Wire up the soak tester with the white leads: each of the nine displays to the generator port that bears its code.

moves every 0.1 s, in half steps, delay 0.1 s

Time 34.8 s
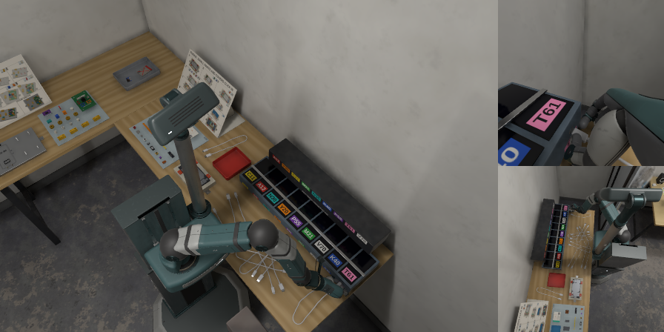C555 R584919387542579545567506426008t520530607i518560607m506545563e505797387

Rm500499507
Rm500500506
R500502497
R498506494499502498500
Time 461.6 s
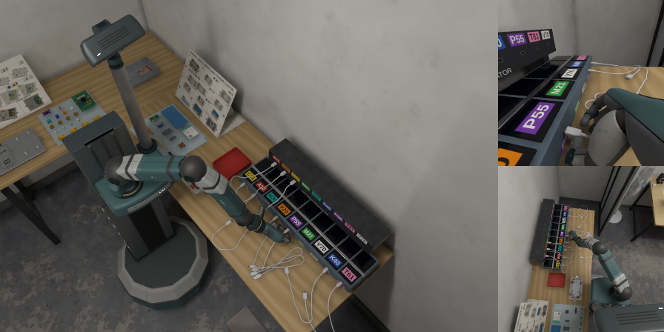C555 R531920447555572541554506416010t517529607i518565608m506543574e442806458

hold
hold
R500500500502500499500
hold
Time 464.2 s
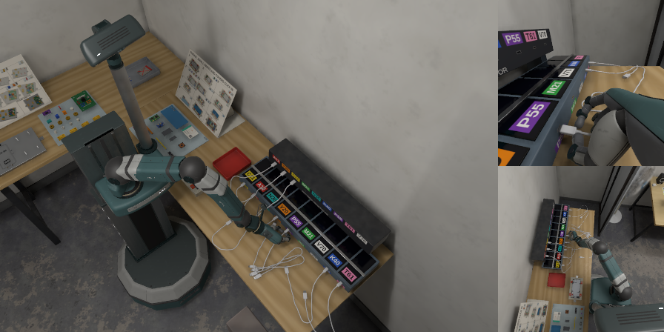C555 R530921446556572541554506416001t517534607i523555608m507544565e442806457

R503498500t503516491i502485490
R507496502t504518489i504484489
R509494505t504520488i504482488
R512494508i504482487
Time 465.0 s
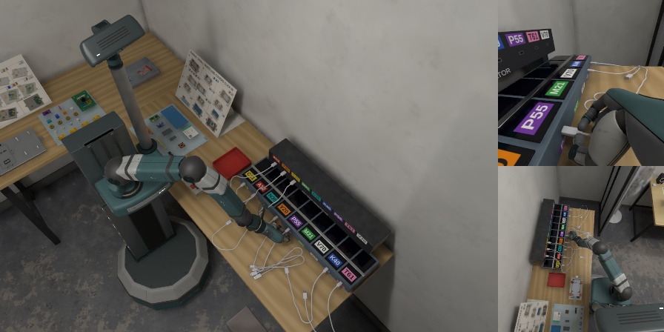C555 R531920447555572541554506416001t516534607i519555608m507545563e442806458

hold
hold
hold
R505500503t504514492i503487492
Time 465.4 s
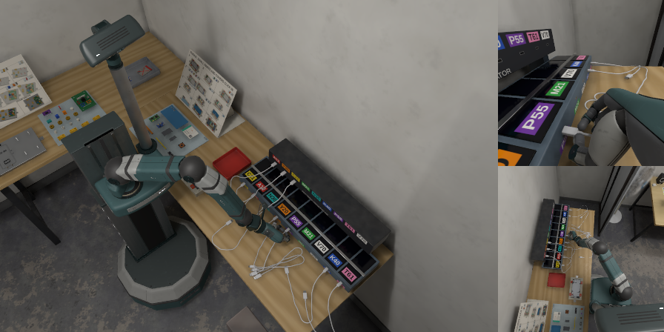C555 R531920447555572542554506416001t516534607i519555608m507545563e442806458

R504500502499500498500t501504498i501496498
R502500499t500498500i500501500
R499500498t500496500i500503500
R497500497t500494501i499506500m500500501
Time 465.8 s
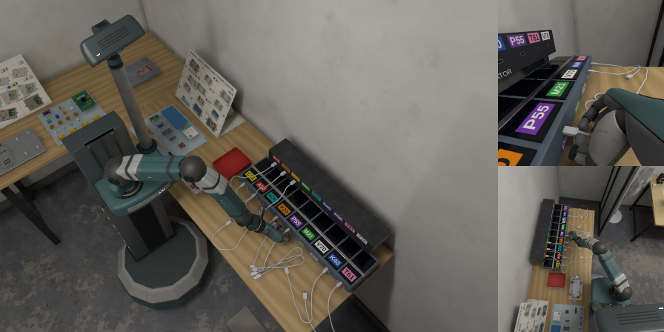C555 R531920447556572541554506416002t516534606i519556608m507545563e442806458

Rt501494501i499509500m500499505
Rt501498500m500500506
R500500497i500503500m500500506
R500500497t501501499m500500506
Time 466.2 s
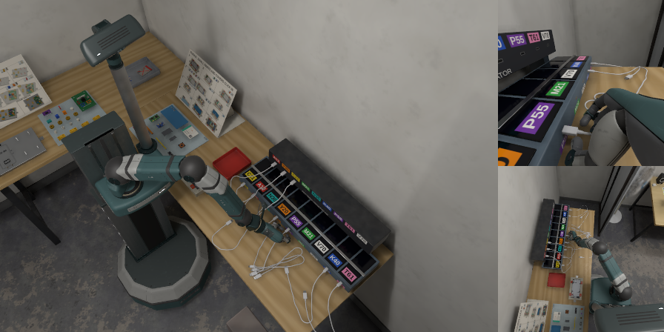C555 R531920447556572541554506416011t516528607i518565608m507544568e442806458

Rm500499505
hold
hold
R498496501t501502500i500498500
R497490500500500500500t500503499i500497499
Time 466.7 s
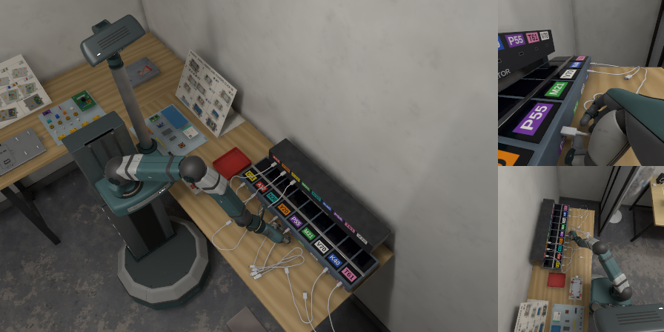C555 R531920446556572541554505416010t517529606i518565608m507543574e442806458

R492482494498500501500t501501500i500499500
R486478486495498504500t500504498i500496498m500500499
R474476475486492509500t500499500i500499500m500500501
R465476467475484513500t500502499i500497499m500500499
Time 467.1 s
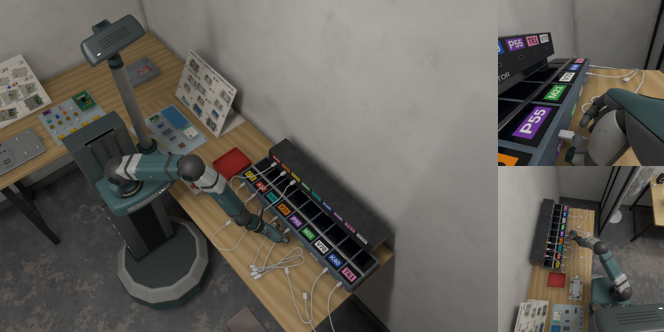C555 R529916445554574540555504417005t518532605i518561607m507543573e439801456

R453484456462476520500t500499501i500502501m500500501
R445494449456466528500
R440498446451460532500
R437502448450454533500
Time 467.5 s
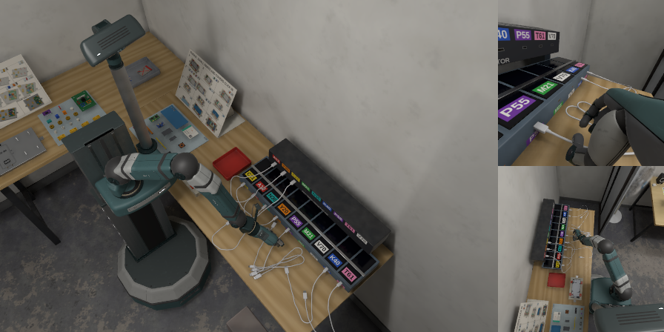C555 R520914436538588528567494426006t518532606i518562608m507543574e436795453

R435504449451452535500
R438504453454450535500
R444504460461456532500
R455502467470462527500
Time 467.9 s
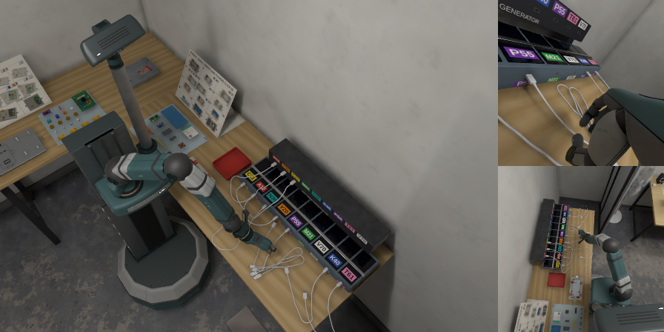C555 R506915425510599503589492456006t518531606i518563608m507543574e431790449

R468502477480474519500
R479502486488482510500
R489500493494492505500
hold
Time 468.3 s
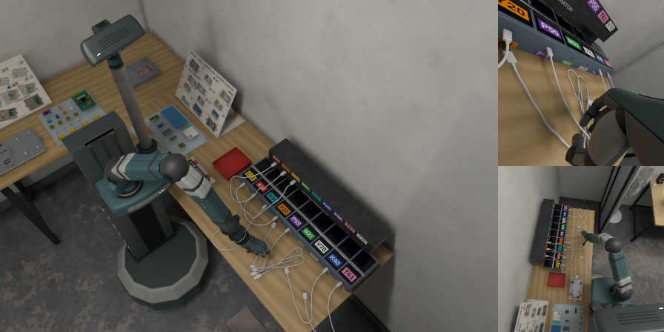C555 R498916420498599487597499476006t518531606i518563608m507543574e429788447

R500500497
hold
hold
hold
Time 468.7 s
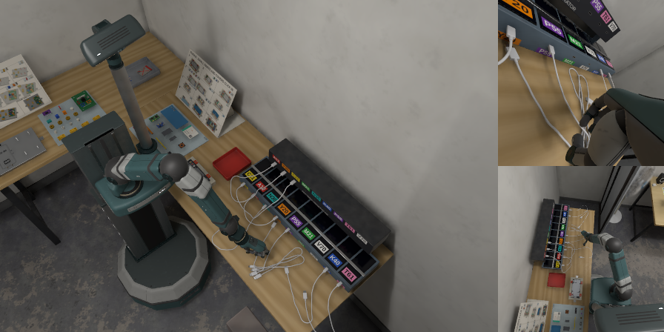C555 R498916419497599487597500477006t518531606i518563608m507543574e429788447

R500508503
R500520503
R500534503500498500500
R503542503
R503542503
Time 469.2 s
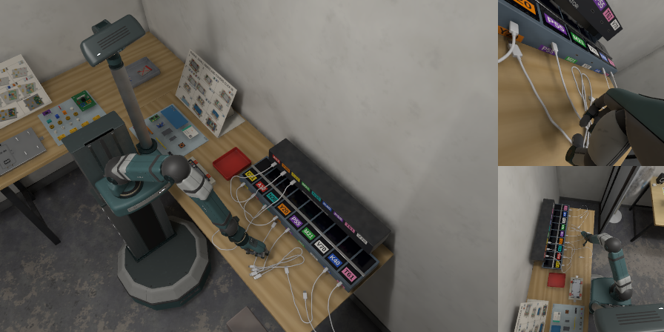C555 R498920419497599487597500478006t518531606i518563608m507543574e430790446

R501532502
R500520500
R500512500
R500506500
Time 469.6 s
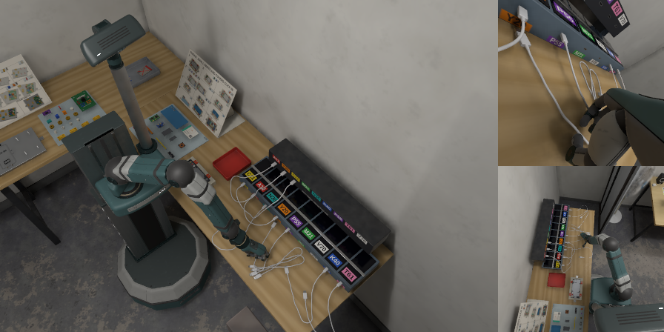C555 R498927420497599487598500478006t518531606i518563608m507543574e433796446

hold
hold
Rt500505500i500495500
hold
hold
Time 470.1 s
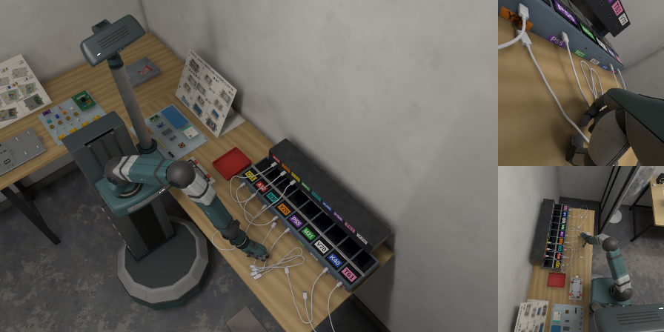C555 R498927420497599486598500478005t518532606i518562608m507543574e434796445

Ri501495500
hold
Rt500496500i501496500
Ri500496500
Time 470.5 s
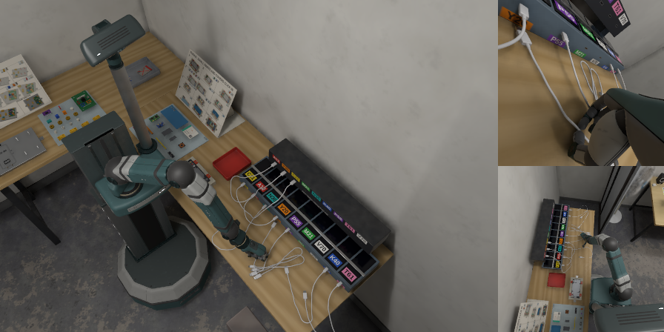C555 R498927420497599486598500478000t518537606i519556607m507543574e434796445

Ri500496500
Ri500496500
Ri501496500
Ri501496499
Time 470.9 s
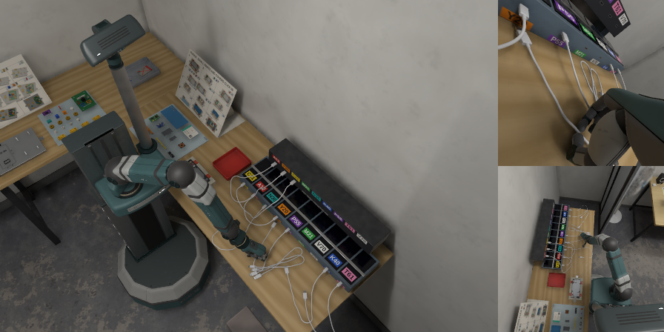C555 R498927420497599486598500478000t518533606i519551607m507543574e434796445

Rt500502500i500499500
Rt500505498i500497498m500500498
Rt501508497i501495497m500500497
Rt501508497i501494496m500500497
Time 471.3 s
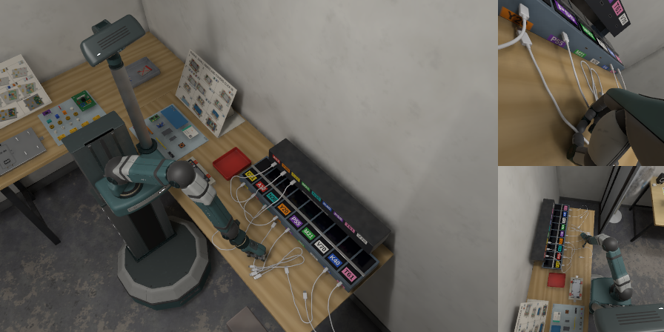C555 R498927420497599487598500478000t518534606i520549607m507543574e434796445

Rt501508497m500500497
Ri499494496m500500497
Rm500500497
R500498500m500500497
